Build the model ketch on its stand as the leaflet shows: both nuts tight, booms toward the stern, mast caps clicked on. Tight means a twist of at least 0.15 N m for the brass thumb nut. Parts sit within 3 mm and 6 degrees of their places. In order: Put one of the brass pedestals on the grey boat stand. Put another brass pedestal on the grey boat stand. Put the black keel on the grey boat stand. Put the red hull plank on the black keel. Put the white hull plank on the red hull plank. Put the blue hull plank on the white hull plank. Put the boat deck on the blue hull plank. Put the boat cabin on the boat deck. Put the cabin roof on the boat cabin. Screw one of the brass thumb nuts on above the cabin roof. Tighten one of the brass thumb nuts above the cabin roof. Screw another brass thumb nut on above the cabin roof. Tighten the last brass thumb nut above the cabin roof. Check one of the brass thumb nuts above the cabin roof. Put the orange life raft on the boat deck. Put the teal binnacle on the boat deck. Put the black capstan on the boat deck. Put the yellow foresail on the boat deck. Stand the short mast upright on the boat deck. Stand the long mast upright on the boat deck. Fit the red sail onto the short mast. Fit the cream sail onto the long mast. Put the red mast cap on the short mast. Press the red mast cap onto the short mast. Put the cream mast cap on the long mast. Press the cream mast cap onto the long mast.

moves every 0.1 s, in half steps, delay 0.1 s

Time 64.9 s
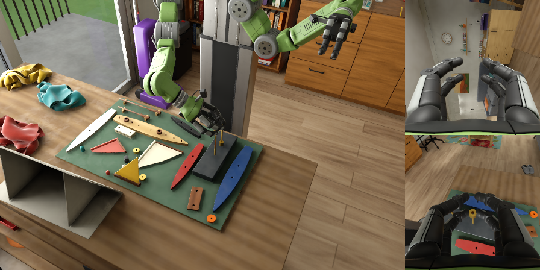C543 R514686459580558484480500402008t518488646i518512647m482513647r482487647e466646547 L589608459455508411504600508035t518526647i518475646m482475646r482525646e564651543

R499510504
R499510504
hold
hold
hold
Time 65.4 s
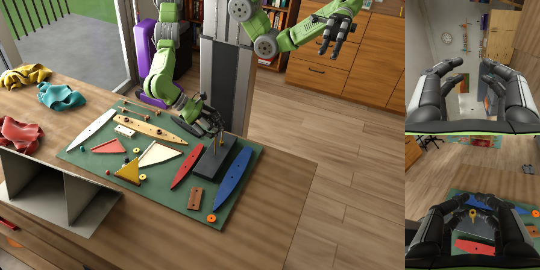C543 R514689459580558484480500402008t518488646i518512647m482513647r482487647e466646547 L589608459455509411504600508035t518526647i518475646m482475646r482525646e564651543

R500514502m500484494r500517493
R500528502
R499532502
R499534502
R499536502
